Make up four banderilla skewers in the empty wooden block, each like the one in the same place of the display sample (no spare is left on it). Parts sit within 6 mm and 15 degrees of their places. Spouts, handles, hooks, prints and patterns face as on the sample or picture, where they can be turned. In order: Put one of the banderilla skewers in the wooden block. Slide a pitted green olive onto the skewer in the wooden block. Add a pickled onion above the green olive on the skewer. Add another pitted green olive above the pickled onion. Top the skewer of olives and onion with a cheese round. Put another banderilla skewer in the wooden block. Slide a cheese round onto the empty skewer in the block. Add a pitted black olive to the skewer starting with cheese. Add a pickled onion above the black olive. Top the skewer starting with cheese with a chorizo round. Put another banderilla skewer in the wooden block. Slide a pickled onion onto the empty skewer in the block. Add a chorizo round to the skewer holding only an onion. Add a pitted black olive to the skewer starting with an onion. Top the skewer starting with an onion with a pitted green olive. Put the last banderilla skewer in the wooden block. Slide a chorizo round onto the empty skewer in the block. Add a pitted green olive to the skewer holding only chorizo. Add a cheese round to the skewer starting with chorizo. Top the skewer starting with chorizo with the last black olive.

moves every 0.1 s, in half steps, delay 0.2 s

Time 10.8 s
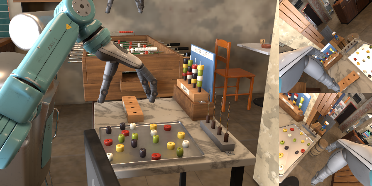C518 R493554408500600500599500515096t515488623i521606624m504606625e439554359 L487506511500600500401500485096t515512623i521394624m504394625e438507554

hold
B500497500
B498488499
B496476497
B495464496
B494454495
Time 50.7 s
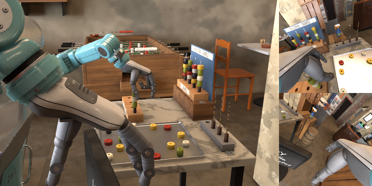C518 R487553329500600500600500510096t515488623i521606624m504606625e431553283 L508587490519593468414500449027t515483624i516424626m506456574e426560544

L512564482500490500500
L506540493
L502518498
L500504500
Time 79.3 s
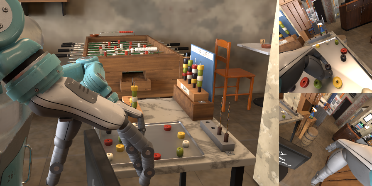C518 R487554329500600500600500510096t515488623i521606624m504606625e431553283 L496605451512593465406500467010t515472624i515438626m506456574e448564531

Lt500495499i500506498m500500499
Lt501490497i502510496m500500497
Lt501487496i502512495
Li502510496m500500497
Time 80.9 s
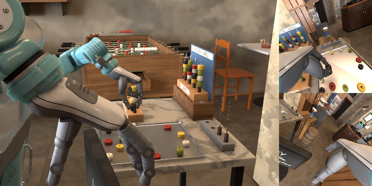C518 R487554329500600500600500510096t515488623i521606624m504606625e431553283 L495576476512593465406500467006t516469624i516442625m506456563e427557543

L496448595
L495460601
L494470603
L494480607
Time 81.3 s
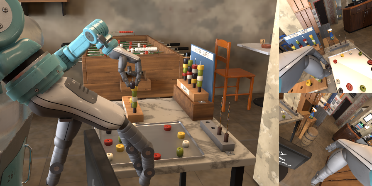C518 R487554329500600500600500510096t515488623i521606624m504606625e431553283 L494565496512593464406500467006t516469624i516442625m507455562e417558546

L496486607
L495494599
L495504583
L496508556
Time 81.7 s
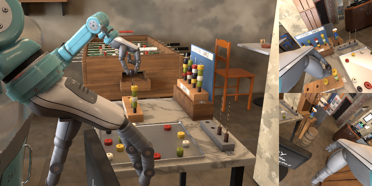C518 R487554329500600500600500510096t515488623i521606624m504606625e431553283 L493561515512593464406500467006t516469624i516442625m507455562e410561548

L500508529
L501506506
L500504500
hold
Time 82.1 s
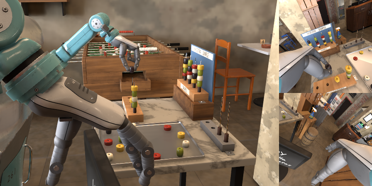C518 R487554329500600500600500510096t515488623i521606624m504606625e431553283 L493563525512593464406500467006t516469624i516442625m507455562e407563549

hold
hold
L502506488
L505512478
L504516482
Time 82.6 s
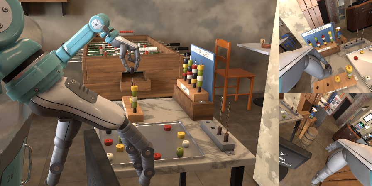C518 R487554329500600500600500510096t515488623i521606624m504606625e431553283 L493563525512593465406500467006t516469624i516442625m507455562e407563549

L502518492
L500518498
L500520500
L500530500
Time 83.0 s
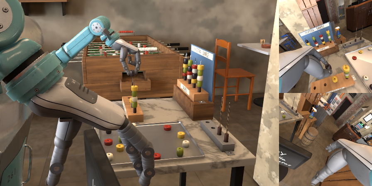C518 R487553329500600500600500510096t515488623i521606624m504606625e431553283 L493567522512593465406500467006t516469624i516442625m507455562e406564549

L500542500
L500558502
L500568500
L500572500
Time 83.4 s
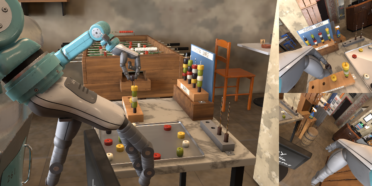C518 R487553329500600500600500510096t515488623i521606624m504606625e431553283 L493573522513593465406500467006t516469624i516442625m507455562e403566549

L500568500
L500554500
L500538500
L500520500
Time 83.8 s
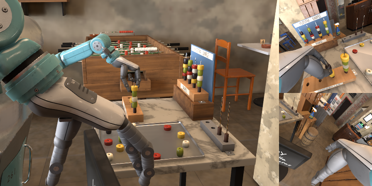C518 R487554329500600500600500510096t515488623i521606624m504606625e431553283 L493586522513593465406500467006t516469624i516442625m507455562e398568550

hold
hold
Lt500491497i501508497
Lt500497499i500503499
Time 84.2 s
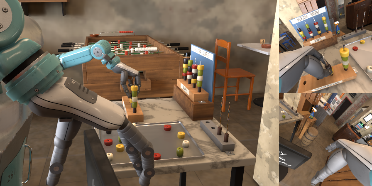C518 R487554329500600500600500510096t515488623i521606624m504606625e431553283 L493589522512593465406500467006t516469624i516441625m507455562e397568549

L500500500t500501500i500499500
Lt500501500i500499500
L500498500t500502500i500499500
L500492500t500502500i500498500
L500472500t500505500i500493500m500500502
L502448498t500510500i500487500
L506422491t499509500i499488500m500501507
